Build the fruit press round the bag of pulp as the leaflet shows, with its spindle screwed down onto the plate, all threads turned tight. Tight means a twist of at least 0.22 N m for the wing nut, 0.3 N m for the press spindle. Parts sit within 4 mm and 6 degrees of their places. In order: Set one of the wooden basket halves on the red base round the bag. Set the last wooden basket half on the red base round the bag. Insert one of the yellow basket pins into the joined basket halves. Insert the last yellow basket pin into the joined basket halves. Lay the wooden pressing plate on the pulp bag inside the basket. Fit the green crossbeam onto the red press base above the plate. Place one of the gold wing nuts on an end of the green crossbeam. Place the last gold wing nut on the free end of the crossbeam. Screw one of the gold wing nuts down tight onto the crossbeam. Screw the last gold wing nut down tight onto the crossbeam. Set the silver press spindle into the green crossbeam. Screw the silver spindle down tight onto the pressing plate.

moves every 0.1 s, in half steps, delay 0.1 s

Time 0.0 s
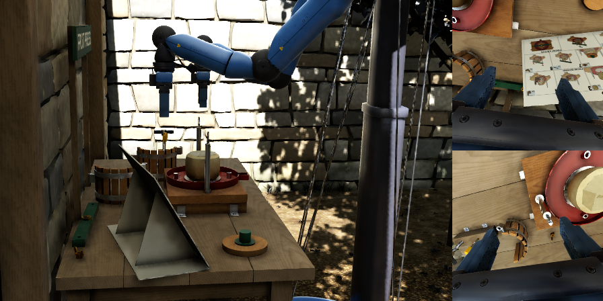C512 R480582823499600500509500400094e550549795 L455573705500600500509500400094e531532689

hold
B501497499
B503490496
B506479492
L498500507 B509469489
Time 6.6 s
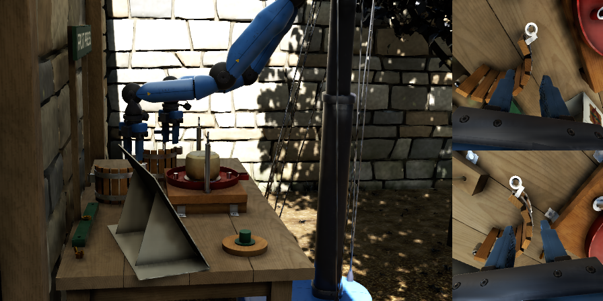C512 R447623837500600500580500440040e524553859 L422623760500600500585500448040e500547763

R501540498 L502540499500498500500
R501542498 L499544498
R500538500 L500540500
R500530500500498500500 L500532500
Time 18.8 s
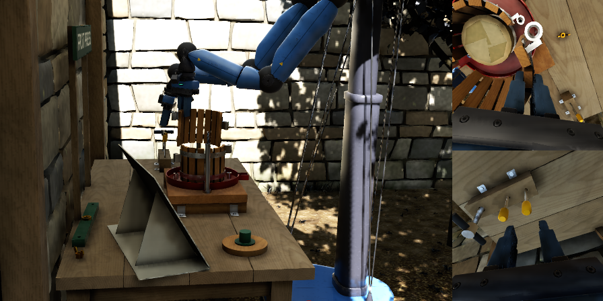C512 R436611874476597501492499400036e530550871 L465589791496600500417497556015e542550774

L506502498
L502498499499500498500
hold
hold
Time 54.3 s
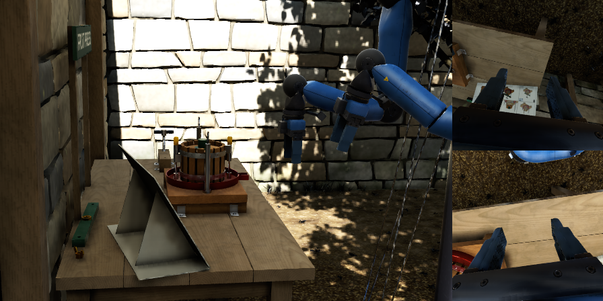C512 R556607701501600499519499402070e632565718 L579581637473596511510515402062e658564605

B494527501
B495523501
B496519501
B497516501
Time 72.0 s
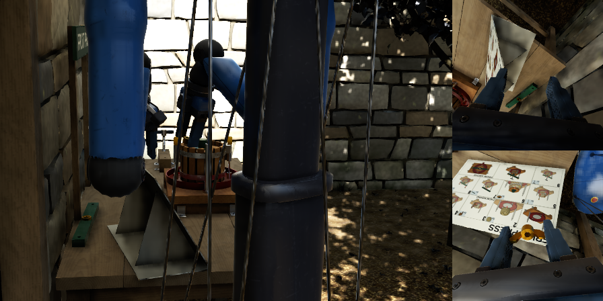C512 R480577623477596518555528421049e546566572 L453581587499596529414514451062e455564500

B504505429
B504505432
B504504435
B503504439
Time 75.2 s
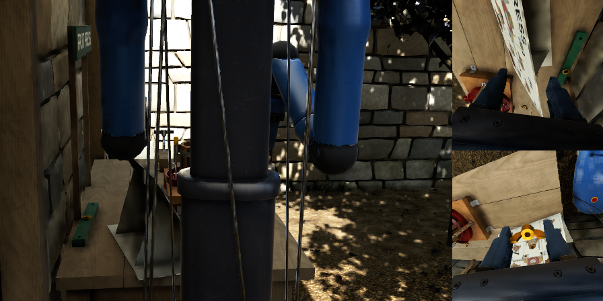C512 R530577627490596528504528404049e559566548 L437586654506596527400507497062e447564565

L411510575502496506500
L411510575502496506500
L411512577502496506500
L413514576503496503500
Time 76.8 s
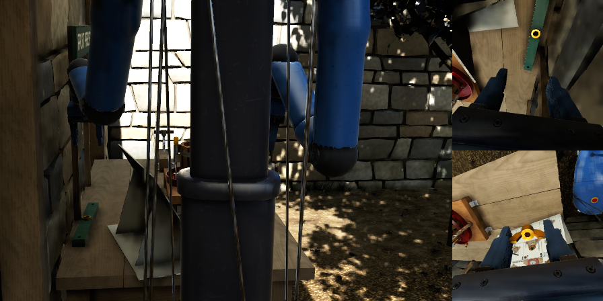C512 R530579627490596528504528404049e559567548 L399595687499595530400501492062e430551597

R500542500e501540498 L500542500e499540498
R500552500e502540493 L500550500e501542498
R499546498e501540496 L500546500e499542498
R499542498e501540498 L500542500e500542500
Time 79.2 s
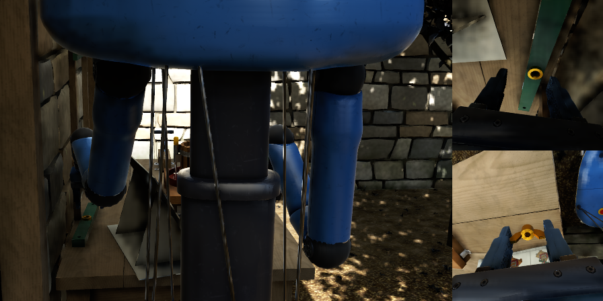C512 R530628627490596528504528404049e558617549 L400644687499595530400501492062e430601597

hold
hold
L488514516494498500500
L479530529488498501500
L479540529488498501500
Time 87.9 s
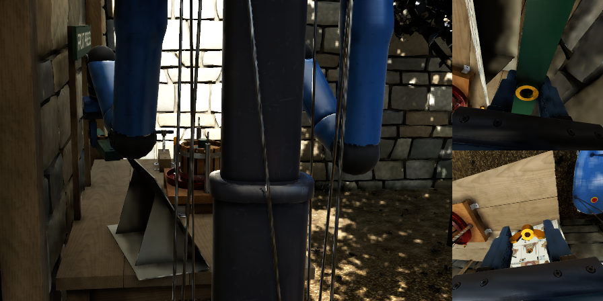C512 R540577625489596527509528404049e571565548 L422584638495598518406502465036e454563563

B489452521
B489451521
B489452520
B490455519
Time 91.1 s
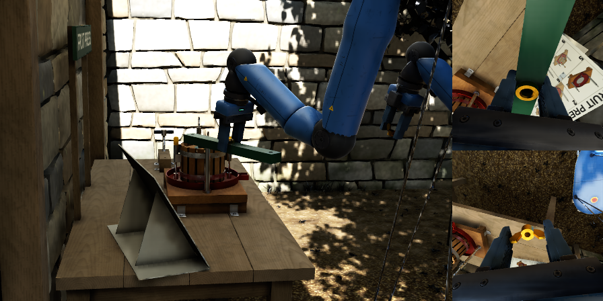C512 R622577666479596521543528414049e677565602 L507584634488598515425501433036e563563574

B529452524
B526457521
B521464517
B515472512
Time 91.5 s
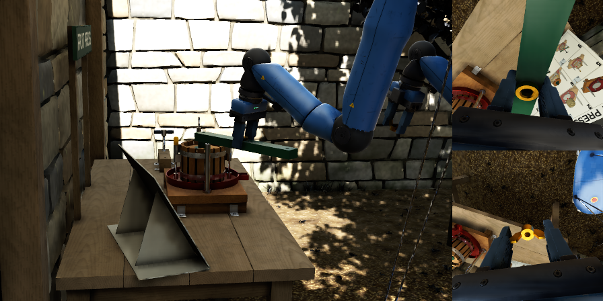C512 R628577684478596520549528417049e689565626 L515584645487598514430501428036e577563590

B509483507
B504493503
B503497502
B508494504
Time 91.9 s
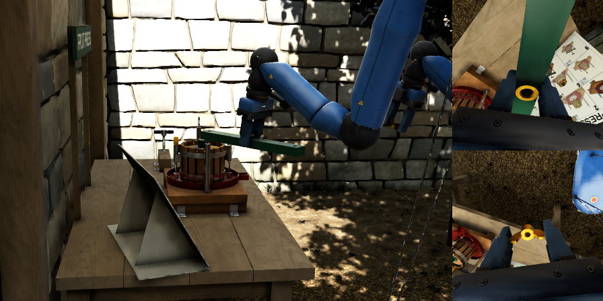C512 R631577691477596519550528418049e693565635 L519584650487598514432501427036e582563596

B515488508
B521482510
B526477512
B531474513
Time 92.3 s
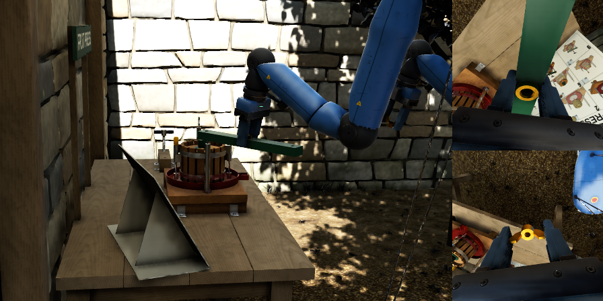C512 R628576697478596519553529420049e693565643 L518584653487598514434502425036e583563602

B533472515
B535471517
B535471518
B536471517
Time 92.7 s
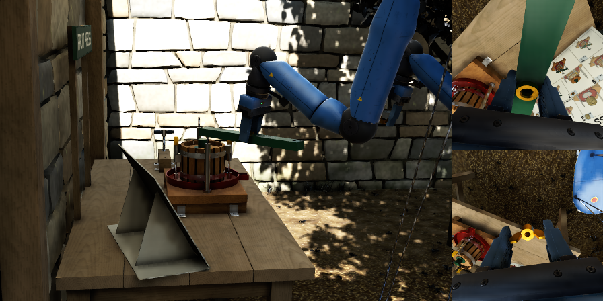C512 R627576716476596518556528422049e694565664 L519584667486598513437501422036e586563617

B535472517
B533473516
B530475514
B526478512
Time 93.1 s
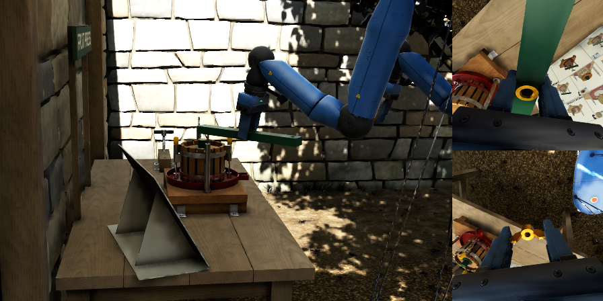C512 R624577735476596516560528425049e694565686 L518584680485598512441501419036e588563633

B522482511
B517486509
B511491506
B505496502
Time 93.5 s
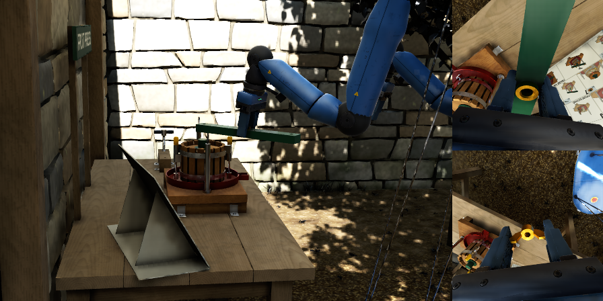C512 R621577745475596515563528427049e693565700 L518584687485598512444501417036e589563644

B502498501
B505498502
B511496505
B517494507
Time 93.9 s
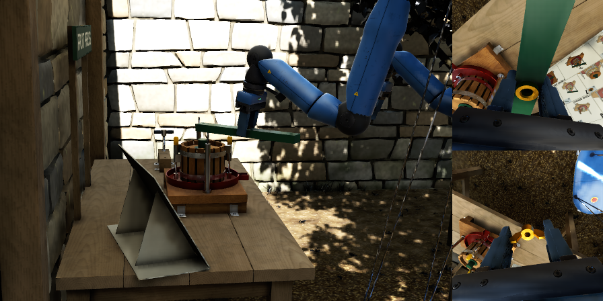C512 R621576746475595516563529428049e692565703 L517584687485598512445502417036e589563646

B522492509
B527491511
B531490512
B533489513
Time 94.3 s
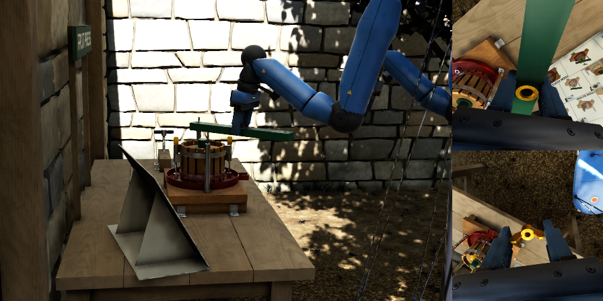C512 R614577756474596515565528430049e688565713 L512584694484598511447501415036e586563653

B534489515
B536488516
B537488516
B537488515
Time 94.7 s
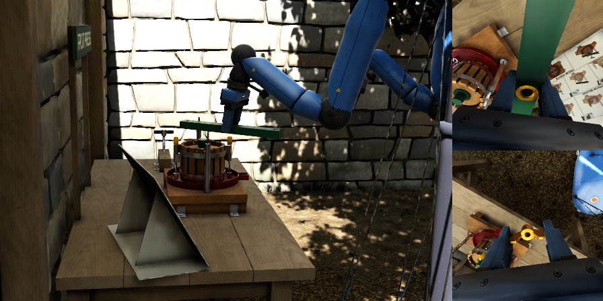C512 R603576769474596514568528433049e679565729 L505584702484598511451501413036e580563665

B536488515
B535488515
B532489514
B529490512
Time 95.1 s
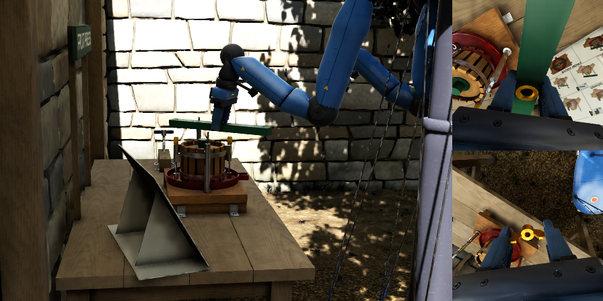C512 R592577783473596512572528436049e669565746 L496584711484598510455501411036e573563677

B525492511
B521493509
B517494507
B512496505
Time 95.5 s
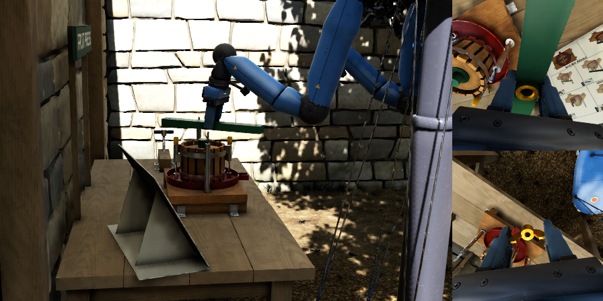C512 R584577791473596511574528438049e662565758 L491584717483598509458501409036e568563686

B506498503
B503500501
B506502503
B514505506
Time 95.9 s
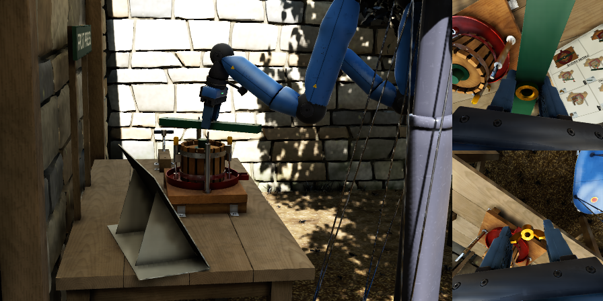C512 R581577793473596511574528439049e659565761 L489584718483598509459501409036e566563688

B522508509
B528511511
B531512512
B533512513
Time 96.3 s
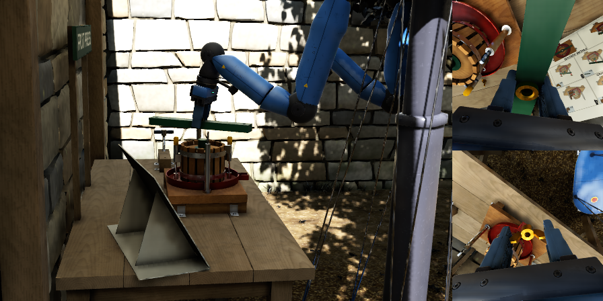C512 R569576794472595510576528441049e649565765 L479584717483598509462501408036e558563690

B533512513
B530511512
L508490498 B525510511
B519508509
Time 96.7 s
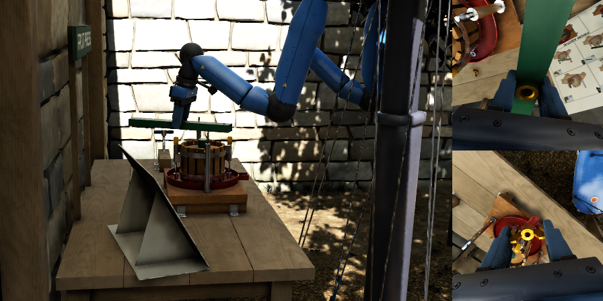C512 R551577797472596509578528444049e632565771 L464584716483598508465501406036e544563692

B513505506
B506502502
hold
hold
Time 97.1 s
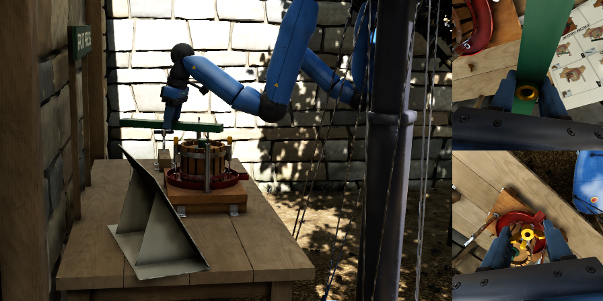C512 R544577798472596509579528445049e625565773 L459585715483598508467501406036e539563693

hold
hold
hold
hold
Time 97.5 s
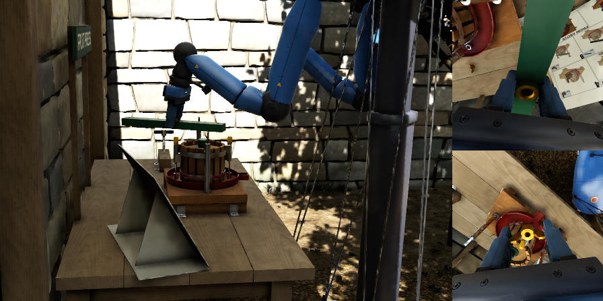C512 R546576798472596509579528445049e625565773 L460584715482598508467501406036e539563693

hold
hold
hold
L513492525498514501500
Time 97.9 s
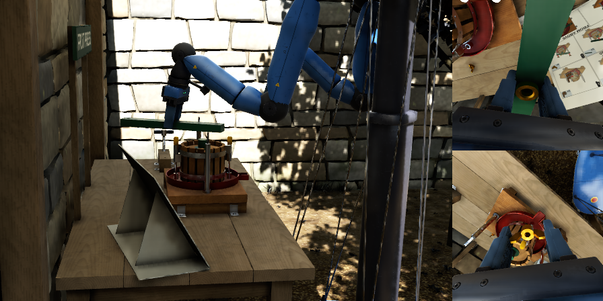C512 R545577798472596509579528445049e625565773 L459584715483598508467501406036e539563693

L521492554498528501500
L527494582499540502500
L532494601497550503500
L539492610496556501500
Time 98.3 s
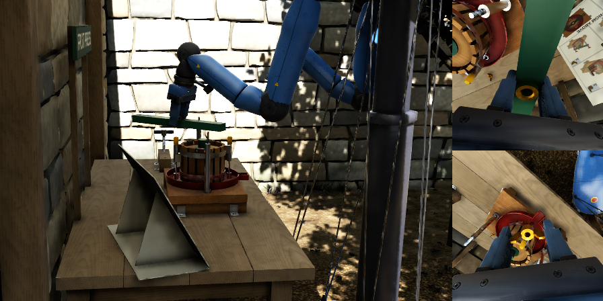C512 R545576798472596509579528445049e625565773 L464584729484598510444499417036e539563695

L541488609498556501500
L541488609499554502500
L540490607498554501500
L544496604499554498500
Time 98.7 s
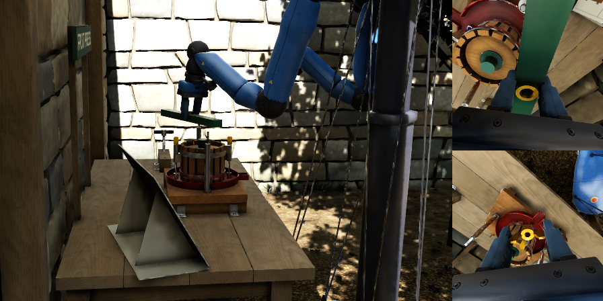C512 R545577798472596509579528445049e625565773 L473584754488598513415497448036e538562702

L545504595501552498500
L537510573504542499500
L526510549506530498500
L515504523504514499500
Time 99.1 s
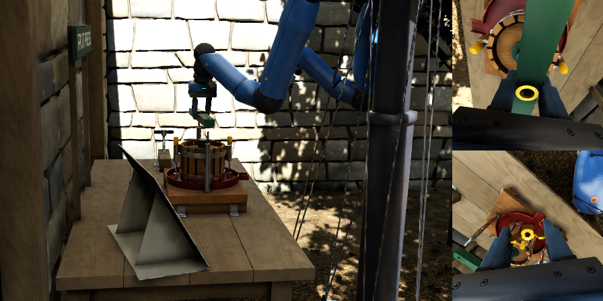C512 R545577798472596509579528445049e625565773 L481587773496598517402499482036e536559710

L505496505
hold
hold
hold
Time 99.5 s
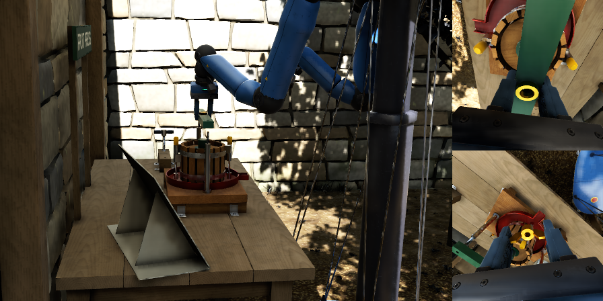C512 R545576798472596509579528445049e625565773 L483588774497598518401499486036e536559710

hold
L502494499502500501500
L502494499504500501500
L504496499
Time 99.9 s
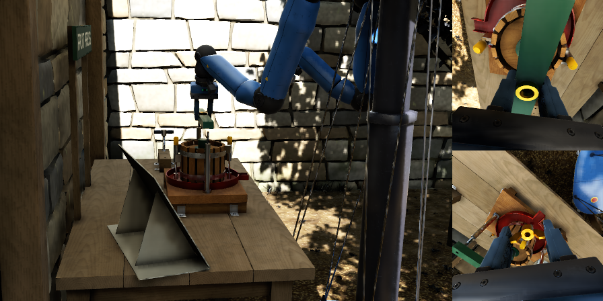C512 R545577798472596509579528445049e625565773 L483588775496598519401499486036e537560710

L504498499502500499500
L502502499
L502504499502500499500
L502506499
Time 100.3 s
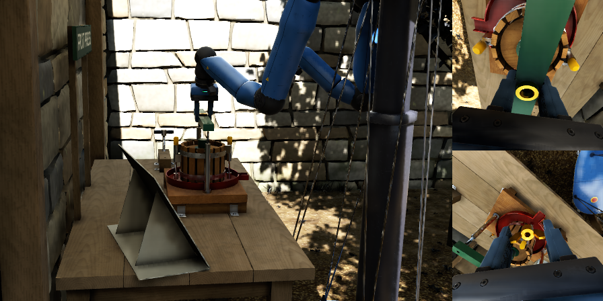C512 R545577798472596509579528445049e625565773 L483589774497598520401500486036e537560709

L501504498
L501498498
hold
hold
L502504499
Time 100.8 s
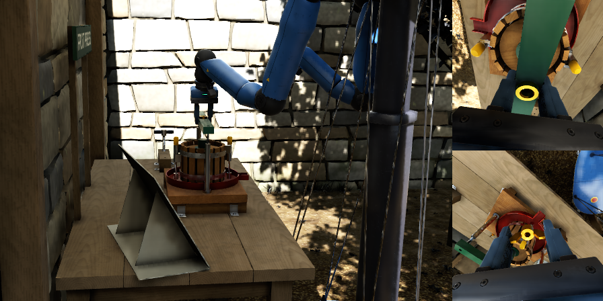C512 R545577798472596509579528445049e625565773 L483591774497598521401500486036e538560709

L502516499
L501526498
L501530498
L501524498
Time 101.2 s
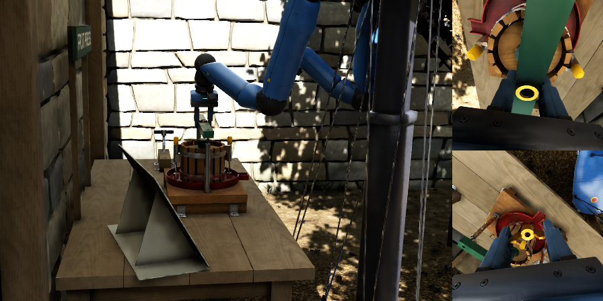C512 R545577798472596509579528445049e625565773 L483596774497598521401500486036e539561708

L502512499
L502502499
hold
hold
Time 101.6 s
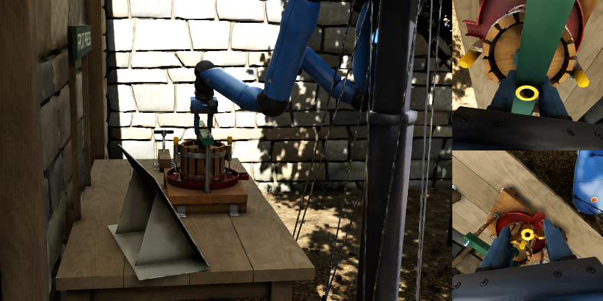C512 R545576798472596509579528445049e625565773 L483601774497598521401500486036e539561707

L502492499
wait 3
L500498500500500500534
hold
hold
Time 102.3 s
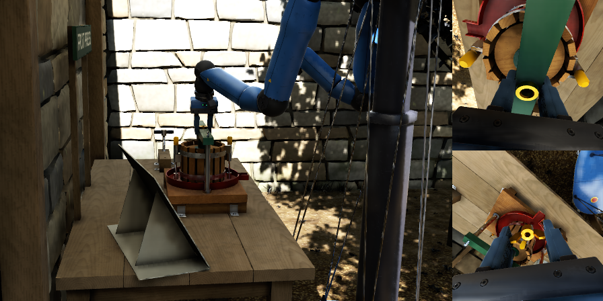C512 R545576798472596509579528445049e625565773 L483601775497598521401500486036e539561707

hold
hold
hold
hold
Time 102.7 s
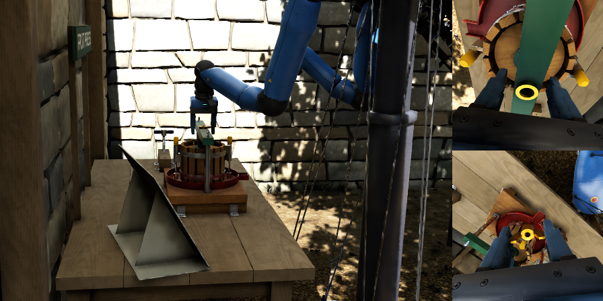C512 R545576798472596509579528445049e625565773 L483600775497598521401500486069e539561707

hold
L502492499
L502470499
L496450495
